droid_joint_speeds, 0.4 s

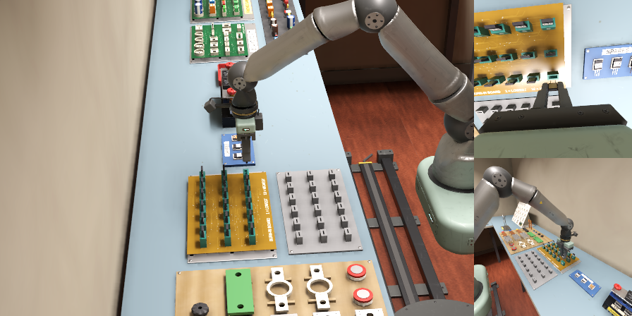R joints -1 34 -13 94 9 53 -16, 583 -86 896, -1 0 -100, 0 -100 0, 19. Torso joints 463. Base. Camera 632 1659 1984, -1 -85 -53, -100 4 -4

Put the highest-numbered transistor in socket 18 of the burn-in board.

[0.00, 0.04, 0.01, -0.02, 0.01, -0.02, 0.00, 1.00, 0.000, 0.000, 0.000, 0.000]
